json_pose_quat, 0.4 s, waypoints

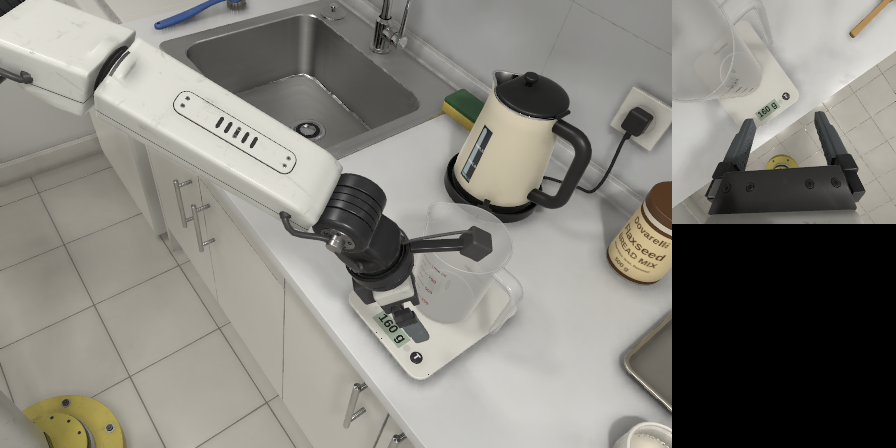R 563 -523 165, 42 -24 -87, -50 -87 0, 68. Camera 261 -707 684, 43 49 -76, 81 -59 9
{"arm": {"position": [0.563, -0.523, 0.165], "rotation": [0.066, 0.934, -0.251, 0.244], "gripper": 0.068}}

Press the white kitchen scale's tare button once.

{"arm": {"position": [0.555, -0.518, 0.183], "rotation": [0.065, 0.935, -0.251, 0.243]}}
